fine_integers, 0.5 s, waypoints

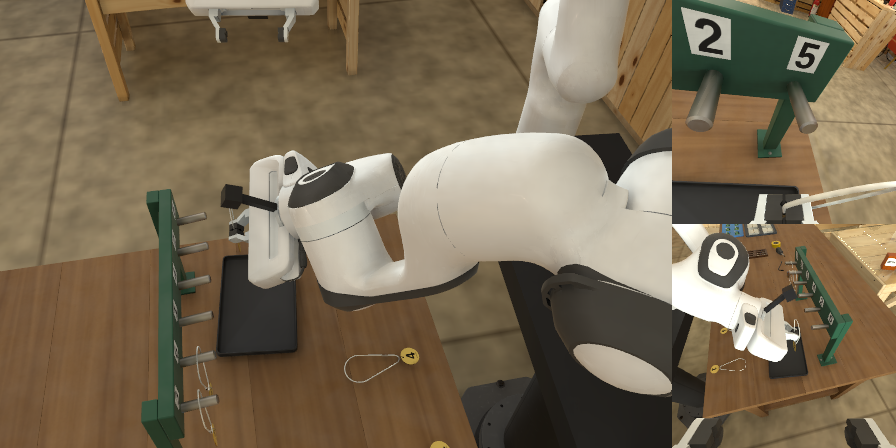R 619 -295 364, 8 80 -60, 99 -11 -2, 80. L 662 -79 156, 84 -18 -51, -3 -96 28, 2. Camera 561 531 856, -6 -66 -75, -100 9 0
61864,-29547,36433,-17755,-15688,-8621,8000,66220,-7871,15602,25158,1526,13900,186

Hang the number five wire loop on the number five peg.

61853,-29544,36431,-17752,-15688,-8616,8000,71082,-7303,13385,25122,1534,13983,0
